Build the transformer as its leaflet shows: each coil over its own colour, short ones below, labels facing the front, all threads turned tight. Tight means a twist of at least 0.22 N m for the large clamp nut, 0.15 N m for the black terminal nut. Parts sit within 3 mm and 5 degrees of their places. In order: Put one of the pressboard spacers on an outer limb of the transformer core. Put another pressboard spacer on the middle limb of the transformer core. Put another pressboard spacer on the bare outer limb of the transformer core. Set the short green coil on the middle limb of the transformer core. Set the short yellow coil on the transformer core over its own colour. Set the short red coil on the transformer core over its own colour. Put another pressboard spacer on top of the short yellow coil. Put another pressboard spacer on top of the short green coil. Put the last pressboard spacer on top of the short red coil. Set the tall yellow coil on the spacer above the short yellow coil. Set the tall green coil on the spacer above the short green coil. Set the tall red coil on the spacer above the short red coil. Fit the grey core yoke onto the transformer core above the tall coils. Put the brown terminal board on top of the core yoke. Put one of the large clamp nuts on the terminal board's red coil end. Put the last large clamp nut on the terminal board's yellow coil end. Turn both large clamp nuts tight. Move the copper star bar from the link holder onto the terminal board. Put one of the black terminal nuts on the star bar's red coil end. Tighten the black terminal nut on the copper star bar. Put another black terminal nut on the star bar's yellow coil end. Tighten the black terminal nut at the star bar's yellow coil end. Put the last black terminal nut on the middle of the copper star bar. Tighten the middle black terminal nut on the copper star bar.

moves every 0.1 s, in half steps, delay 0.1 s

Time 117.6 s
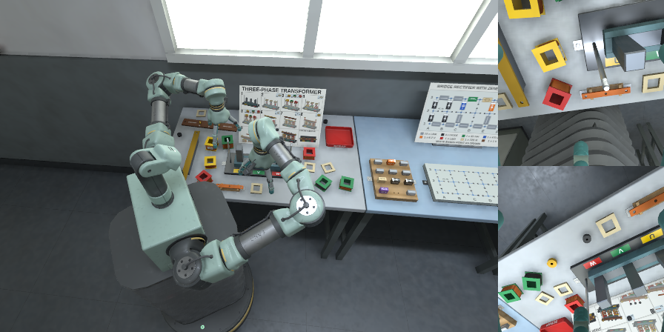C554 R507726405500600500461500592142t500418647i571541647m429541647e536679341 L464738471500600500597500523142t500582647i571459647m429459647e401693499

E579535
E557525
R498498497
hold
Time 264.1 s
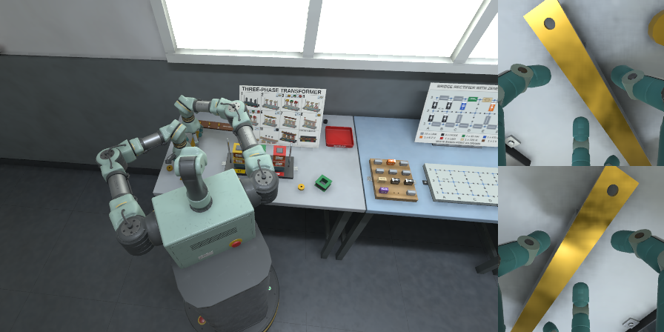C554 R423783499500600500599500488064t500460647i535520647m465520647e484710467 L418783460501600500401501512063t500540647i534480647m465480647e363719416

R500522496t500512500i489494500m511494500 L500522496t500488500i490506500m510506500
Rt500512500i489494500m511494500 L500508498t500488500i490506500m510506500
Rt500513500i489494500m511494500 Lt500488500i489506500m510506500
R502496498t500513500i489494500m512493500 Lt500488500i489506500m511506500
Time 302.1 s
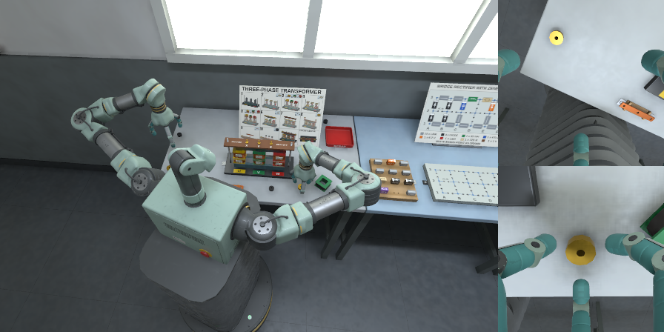C554 R555787429500600500580499440052t500466647i530517647m470517646e591706372 L406734467500600500560500580116t500566646i557467647m443467647e341693446

R500508497t500512500 L487530493t500494500i489506500m511506500
Rt500511500i489494500m510494500 L487534493t500492500i490506500m510506500
Ri495497500m504497500 L486538492t500492500i490506500m510506500
Rt500501500i499500500m504498500 L486538492t500492500i490506500m510506500
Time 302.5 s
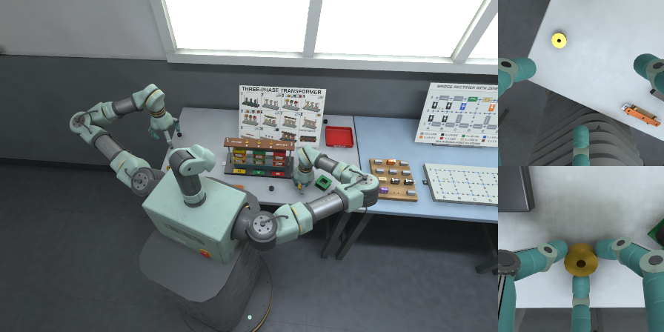C554 R555790429501600500580500440029t500478647i520511647m480512647e590708373 L404740466500600500560500580092t500559646i545474646m455474647e339697444

Rt500505498i494496497m505497498 L486538492t500492500i490506500m510506500
Rt500509496i488493494m511494495 L486538492t500491500i490506500m510506500
Rt500512495i486491493m513492493 L486540492t500489500i496502500m505503500
Rt500509496i489493495m510494495 L486540492t500488500i496502500m504502500
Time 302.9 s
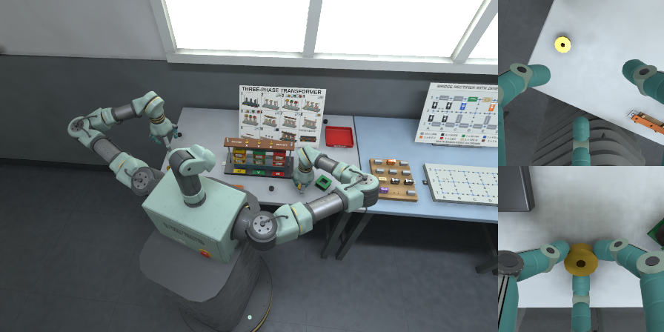C554 R554790429501600500580500440026t500479647i518511647m481511647e590708373 L401748465500600500560500580068t500549646i533481647m466481647e336701442

L486538492t500488500
L484538491t500498500i493504499m506503499
Ri490493495 L484538491t500498500i499501500m501500500
L486538492t500497499i496502499m504502499
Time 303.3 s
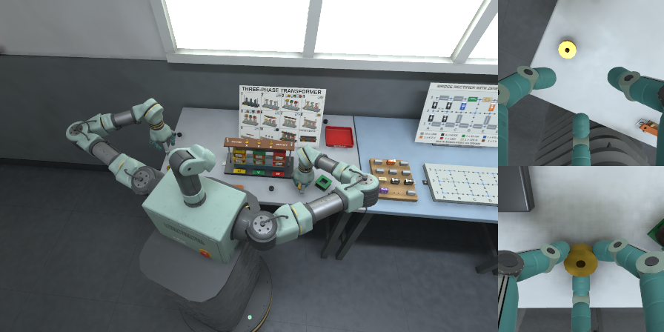C554 R555790429500600500580500440025t500480647i518511647m482511646e590708373 L398756464500600500560500580053t500536647i529483647m471483647e333704438

L486538492t500497500i502499500m498499500
L486536492t500498500
L487534493
L488528492
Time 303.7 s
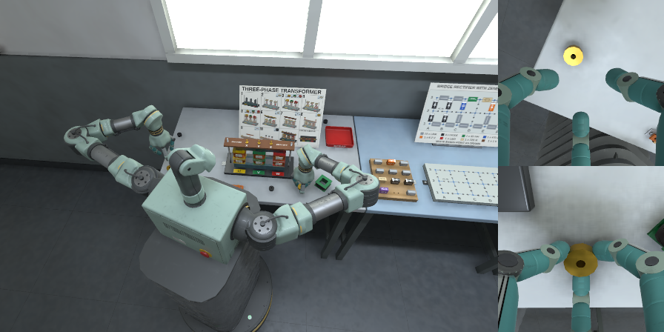C554 R555790429500600500580500440025t500480647i518511647m482511646e590708373 L396763463500600500560500580050t500534646i528484646m472483646e331707435

L490524493
L491520495
L491518495
L494512495
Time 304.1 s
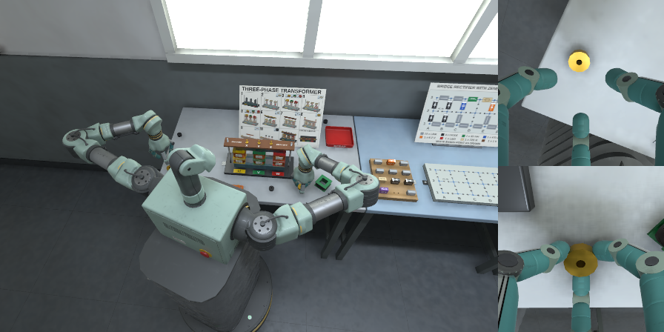C554 R554790429501600500580500440025t500480647i518511647m482511646e590708373 L394769462500600500560500580051t500534646i529483646m471483646e330709433

L496508496
L500504497
hold
L500498497
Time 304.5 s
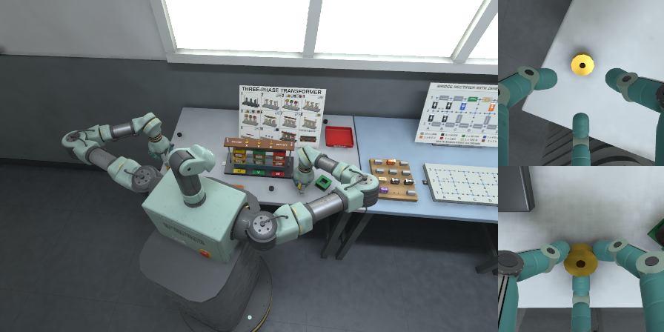C554 R554790429501600500580500440025t500480647i518511647m482511646e590708373 L393771462500600500560500580051t500534646i529483646m471483646e329709432

hold
hold
R500476497
R500452497
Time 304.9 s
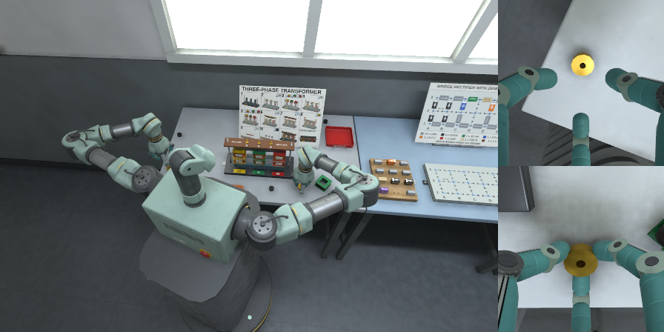C554 R554790429501600500580500440025t500480647i518511647m482511646e590708373 L393771461500600500560500580051t500534646i529483646m471483646e329709432

R500416500501496501500e498450496
R500394500500490500500e497434494
R497374503500470500500t500510495i489491494m510493494e494420492
R497370506500450500500t500511495i488491493m512492494
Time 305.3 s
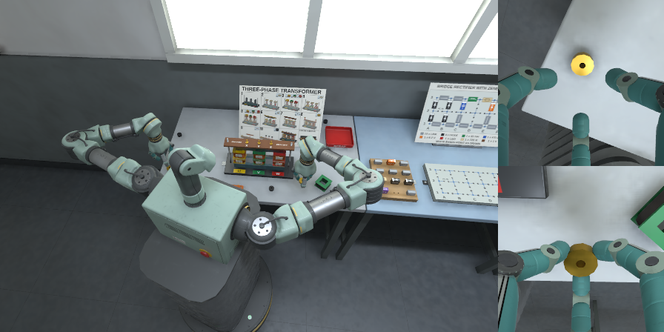C554 R554774429500600500583500444025t500480647i518511647m482511646e591700371 L393771461500600500560500580051t500534646i529483646m471483646e329709432

R496374510500434500500t500513494i486490492m513491493
R495380517500426500500
R492390526499420499500
R488400539499418499500
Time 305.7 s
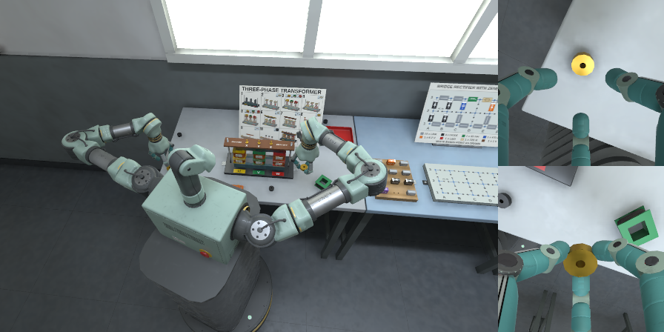C554 R554751432500600501599500483025t500480646i518510646m482510646e588685370 L393771461500600500560500580051t500534646i529483646m471483646e329709432

R482420560500418500500
R474438577500420500500
R463460592500426500500
R452478595500432500500
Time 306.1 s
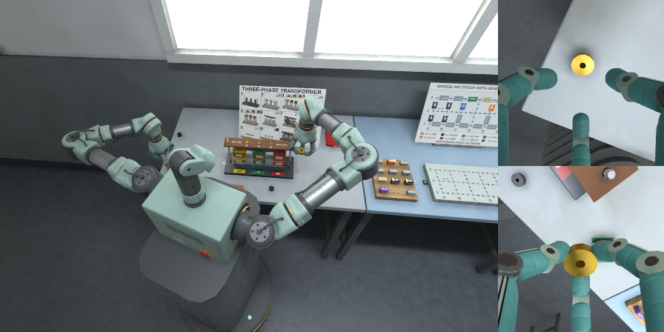C554 R550737444500600500594500534025t500480646i518510646m482510646e581675378 L393771461500600500560500580051t500534646i529483646m471483646e329709432

R456502579500448500500
R466518553501466499500
R484518523503484500500
R495506506503494500500
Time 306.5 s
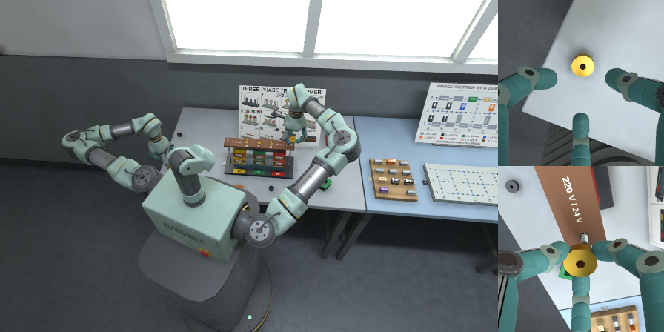C554 R542738458500600500579500561025t500480646i518510646m482510646e571674392 L393771462500600500560500580051t500534646i529483646m471483646e329709432

hold
hold
hold
hold
